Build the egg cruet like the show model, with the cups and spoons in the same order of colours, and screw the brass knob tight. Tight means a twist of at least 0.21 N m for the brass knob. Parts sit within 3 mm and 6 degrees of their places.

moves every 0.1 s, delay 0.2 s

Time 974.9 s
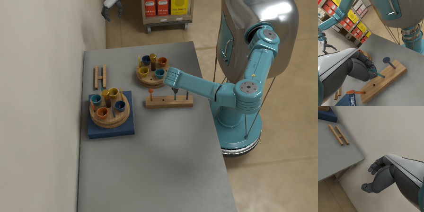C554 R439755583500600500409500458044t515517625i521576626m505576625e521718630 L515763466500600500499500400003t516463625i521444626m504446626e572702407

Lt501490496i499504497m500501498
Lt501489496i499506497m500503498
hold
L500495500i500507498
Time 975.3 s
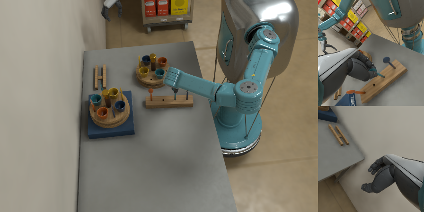C554 R439755583500600500409500458044t515517625i521576626m505576625e521718630 L515763465500600500499500400002t516461624i521444625m504445625e572702407

L500490500
L500488500
L500488500
L500486500500499500500
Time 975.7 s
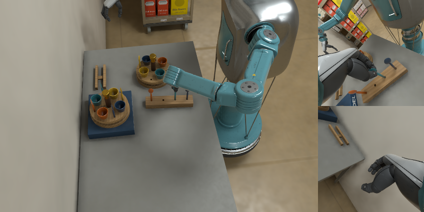C554 R439755583500600500409500458044t515517625i521576626m505576625e521718630 L515760465500600500499500400002t516461624i521445625m504445625e573701407

L499484501500497500500e502492500
L495483506500491500500
L489483511500485500500
L485487515500482500500
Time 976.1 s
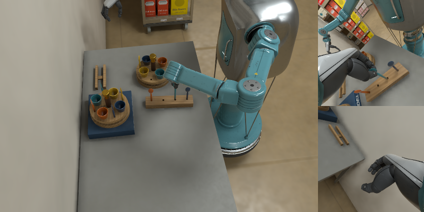C554 R439754583500600500409500458044t515517625i521576626m505576625e521718630 L515753466500600500506500400002t516461624i521445625m504445625e573698407

L482490517501482500500
L481493518501482500500
L481495518500482500500e488488508
L481496519500481501500e488485509
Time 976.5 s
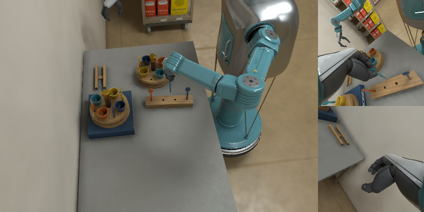C554 R439755583500600500409501458044t515517625i521576626m505576625e521718630 L508749473500600500531500405002t516461624i521445625m504445625e570695408

L481497519500481501500
L481498519500482500500
L481499518500482500500
L481499518500481500500
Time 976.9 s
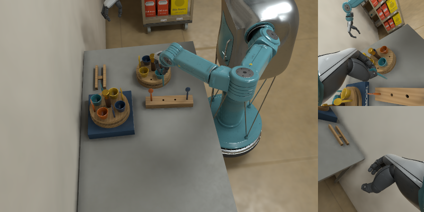C554 R439754583500600500409500458044t515517625i521576626m505576625e521718630 L500748481500600500555499417002t516461624i521445625m504445625e564689413

L481500519500481501500
L481502519500481501500e482481521
L482505518501482500500e482483522
L486509514501484500500e485493516
